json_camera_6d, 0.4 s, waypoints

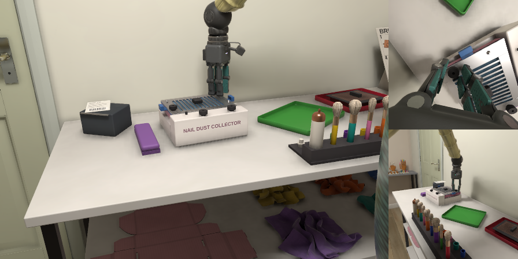R 81 -137 1102, 4 93 37, -48 34 -81, 32. Base. Camera 387, -4 -93 -37
{"arm": {"position": [0.081, -0.137, 1.102], "rotation": [0.876, 0.145, -0.461, -0.482, 0.339, -0.808], "gripper": 0.032}, "base": [0.000, 0.000, 0.000]}

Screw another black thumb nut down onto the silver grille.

{"arm": {"position": [0.081, -0.138, 1.101], "rotation": [0.997, -0.020, -0.074, -0.061, 0.370, -0.927], "gripper": 0.032}, "base": [0.000, 0.000, -0.001]}
